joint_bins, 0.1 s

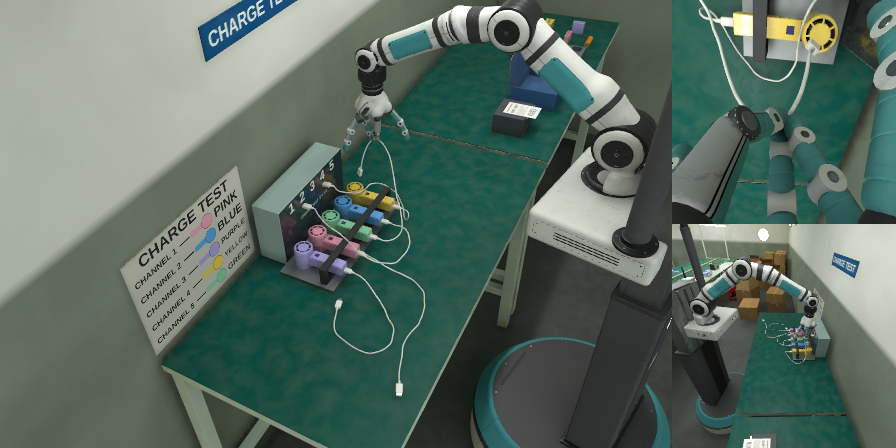R joints -7 45 72 0 62 44, 712 84 240, 0 0 -100, 80 -60 0, 0, tips 0 -8 148, 89 -29 145, 6 2 150, -5 2 149, -89 -29 145. Torso joints 759. Base. Camera -248 1257 1218, 53 -54 -65, -75 -65 -7

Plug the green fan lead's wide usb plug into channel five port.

132 125 132 128 126 130 9 128 128 128 128 128 128 128 128 128 128 128 128 128 128 128 128 128 128 128
